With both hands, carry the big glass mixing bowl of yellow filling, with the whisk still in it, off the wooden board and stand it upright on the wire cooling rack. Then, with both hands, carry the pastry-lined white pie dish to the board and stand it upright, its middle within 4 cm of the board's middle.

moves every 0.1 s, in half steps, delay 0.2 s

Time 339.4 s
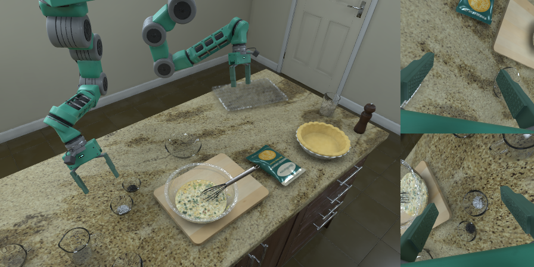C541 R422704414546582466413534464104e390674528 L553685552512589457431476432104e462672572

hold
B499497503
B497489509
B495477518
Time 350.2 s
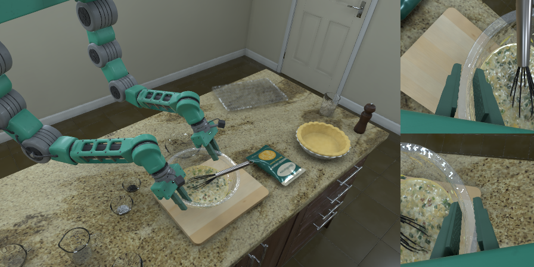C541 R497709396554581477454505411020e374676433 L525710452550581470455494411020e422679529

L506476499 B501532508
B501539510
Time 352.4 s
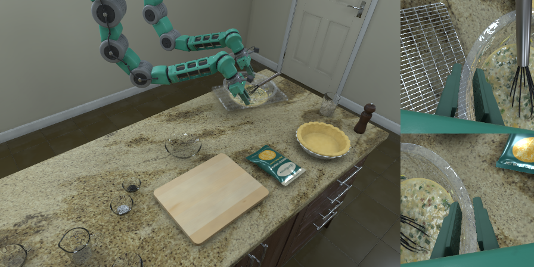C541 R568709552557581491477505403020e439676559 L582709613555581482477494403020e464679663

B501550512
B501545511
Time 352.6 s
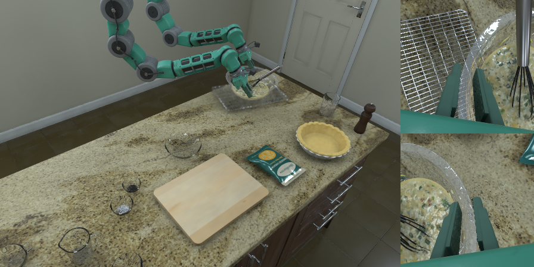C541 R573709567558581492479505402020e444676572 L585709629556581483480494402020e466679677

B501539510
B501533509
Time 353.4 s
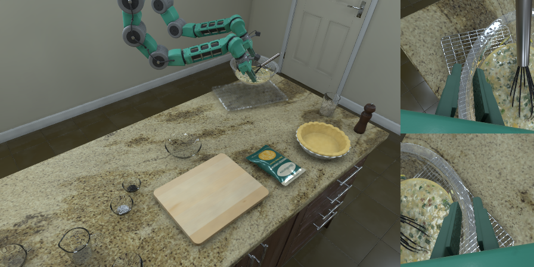C541 R582709601558581495484505402020e453676600 L591709663556581486484494401020e470679706

hold
hold
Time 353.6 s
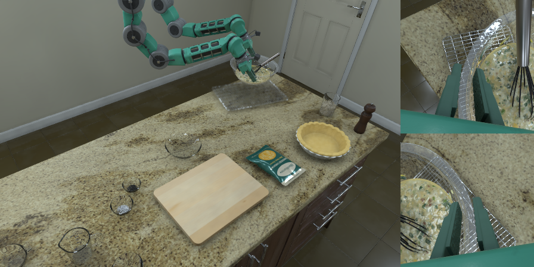C541 R582709602558581495484505401020e453676600 L591709664556581486484494401020e470679706

hold
hold
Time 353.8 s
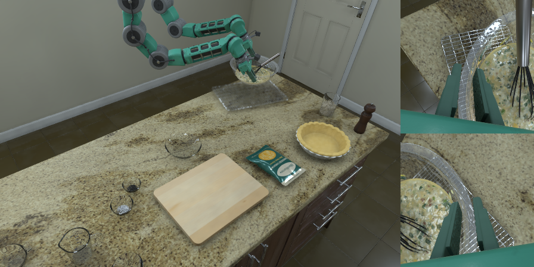C541 R582709602558581495484505401020e453676600 L591709664556581486484494401020e470679706

R506500499 L507502495
R504522495 L507524495
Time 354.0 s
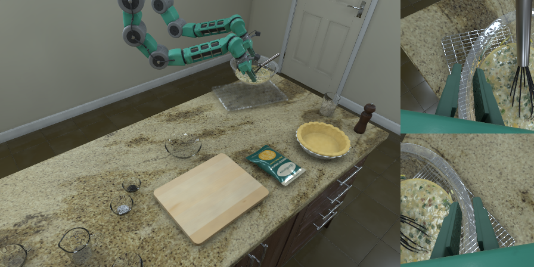C541 R582709602558581495484505401020e453676600 L591709664556581486484494401020e470679706

R502546494496500499500 L506546492
R499554494 L505554494505502497500
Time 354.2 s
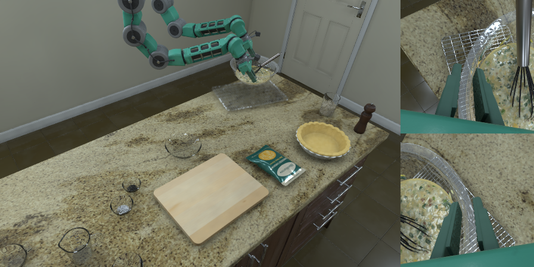C541 R582710602558581495484505401020e453676600 L592710664557581486484494401020e470679706

R502552494 L507552495
R504544495 L507546498
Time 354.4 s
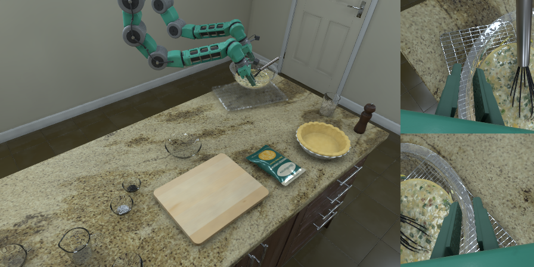C541 R582715601558581495483506402020e452677600 L591715663557581486484494401020e469679706

R503534497 L506538499
R504524498 L506528502
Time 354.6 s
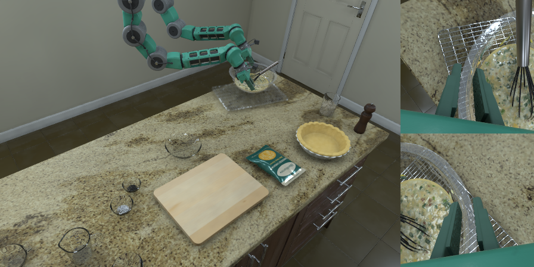C541 R581723601558581495483506402020e451678600 L592723663557581485483494402019e469680707

R507516498 L506522502
R507510498 L506516502
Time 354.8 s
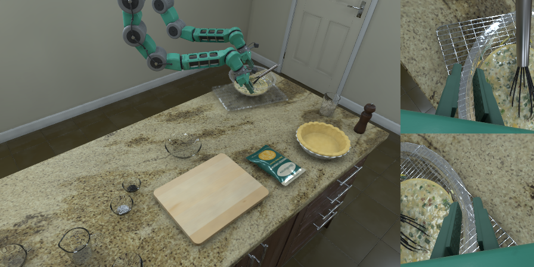C541 R581726600558581495483506402020e450678600 L592726662557581485483494402019e468680707

R507500498 L504506501
R504496498494500501500
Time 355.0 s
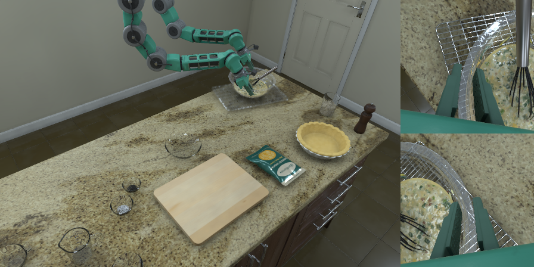C541 R581730601558581495483506402020e450679600 L592730662557581485483494402019e468681707

L499500504
hold
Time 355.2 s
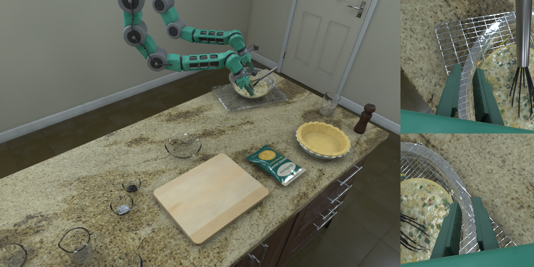C541 R582730600559581495483506402020e450679600 L592730662557581485483494402019e468681707

hold
R501502498496500499534 L503504503506500499534
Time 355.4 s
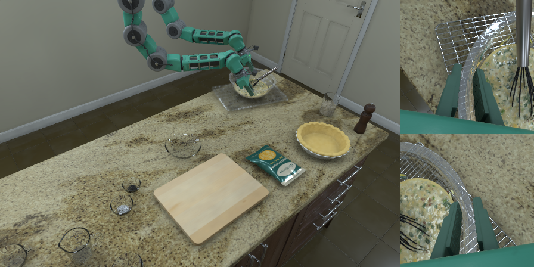C541 R582730600559581494483506402020e450679600 L592730662558580485483494402019e468681707

hold
hold
hold
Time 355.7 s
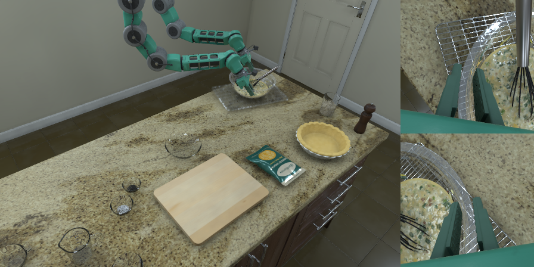C541 R582730600559581494483506402020e450679600 L592730662558580485483493402019e468681707

hold
hold
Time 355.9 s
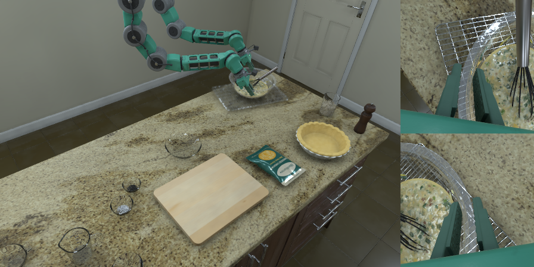C541 R582730600559580494483506402021e450679600 L593730662558580485483494402022e468681707

hold
hold
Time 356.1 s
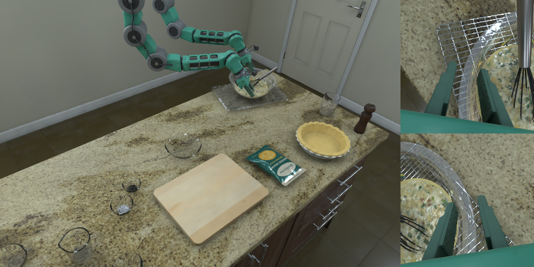C541 R582730600559580493483504402037e450679600 L593730663558580486483495402037e468681707

R500500500
hold
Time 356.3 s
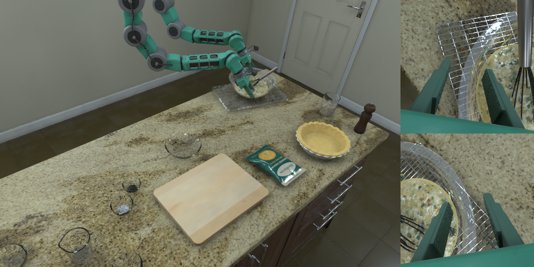C541 R582730600559580493483504402054e450679600 L593731663558581487483496401053e468681706

R494490501 L492490501
R483472502 L482472503
R471448504 L471448504
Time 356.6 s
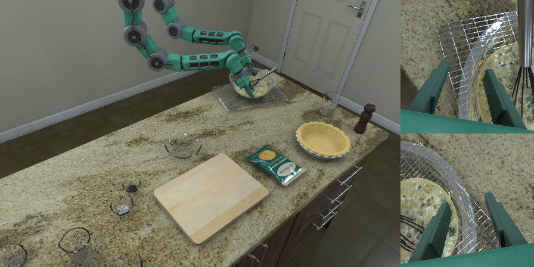C541 R582730600559580493483504402054e450679600 L593731663558581487483496401053e468681706

R463430504 L465430508
R465418505 L467418506
